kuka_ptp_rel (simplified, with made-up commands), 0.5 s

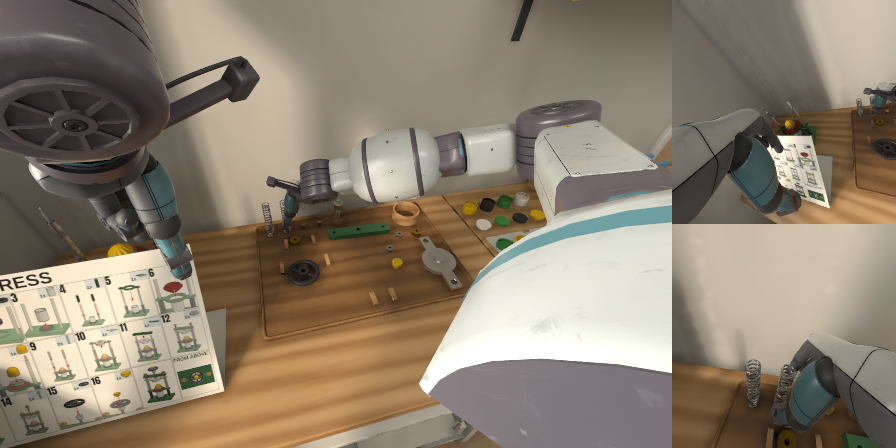R joints 79 78 -75 108 34 -54 109, 711 -511 65, 28 24 -93, 64 -77 0, 22, tips 22 28 153, 22 88 155, 8 54 93. L joints 139 16 -91 128 77 -95 111, 498 -132 385, 0 1 -100, -100 0 0, 46, tips 21 -12 153, 21 -103 155, 8 -54 93. Torso joints 454. Base. Head -52 42. Camera 181 -66 638, 46 -59 -66, -79 -62 0

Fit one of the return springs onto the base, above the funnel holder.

R: PTP_REL {A1 -0.65, A2 -0.41, A3 -0.02, A4 -0.51, A5 -0.69, A6 0.42, A7 0.47}
R: GRIP(6.3)
R: SET_thumb({thumb_x 0.1, thumb_y 9.5, thumb_z -0.9})
R: SET_index({index_x 1.2, index_y -10.6, index_z 0.1})
R: SET_middle({middle_x 0.8, middle_y 0.0, middle_z -1.0})
L: GRIP(45.9)
